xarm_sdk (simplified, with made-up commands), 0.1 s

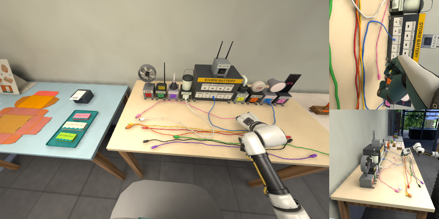R 487 -427 66, 39 -62 -68, 85 53 0, 9, tips 18 30 107, 18 64 108, 7 44 74, -10 40 66, -21 39 60. Base. Camera 94 3 583, 67 6 -74, 8 -100 -1
arm.set_servo_cartesian([487.0, -426.9, 66.1, -179.8, 46.9, 122.2])
arm.set_gripper_position(78)
arm.move_thumb(17.6, 30.1, 106.6)
arm.move_index(17.7, 63.9, 108.1)
arm.move_middle(6.7, 44.0, 73.6)
arm.move_ring(-10.2, 39.9, 65.9)
arm.move_little(-21.1, 38.7, 59.9)
base.move(0.0, 0.0, 0.0)

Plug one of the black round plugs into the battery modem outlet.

arm.set_servo_cartesian([487.8, -426.2, 65.8, -179.8, 46.8, 122.3])
arm.set_gripper_position(80)
arm.move_thumb(18.1, 30.3, 107.0)
arm.move_index(17.6, 63.7, 108.1)
arm.move_middle(6.6, 43.9, 73.2)
arm.move_ring(-10.3, 39.9, 65.8)
arm.move_little(-20.8, 38.7, 60.0)
base.move(-1.9, -8.7, 0.0)
